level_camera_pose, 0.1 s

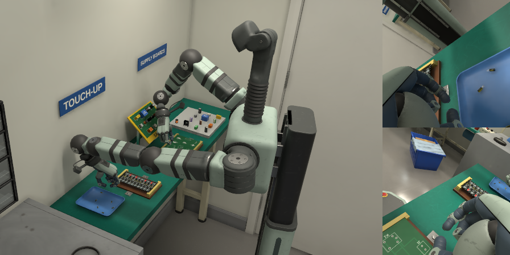R -5 970 1554, 40 91 -8, -23 1 -97, 4, tips 15 27 90, 15 52 91, 5 37 62, -8 34 56. L -229 1002 1262, 0 100 -1, -100 0 -4, 4, tips 15 -27 90, 15 -52 91, 5 -36 63, -8 -34 55. Base. Camera 1049, 4 49 87, 100 -8 0
R499742639540591492477501403004t500500500i500500500m500500500r500500500 L443750565500600499400500496004t500500500i500500500m500500500r500500500 B500500500

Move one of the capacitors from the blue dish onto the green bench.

Rm499500500 L444752564500600499400500496004r500500499
